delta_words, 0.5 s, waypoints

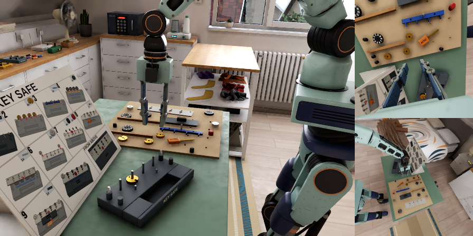R -55 362 826, -1 100 -1, 99 0 -14, 40. Base. Camera 476, 2 40 92, 100 -5 0

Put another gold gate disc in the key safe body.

R right 16 down 38 away 84 tipaway 1 cw 15
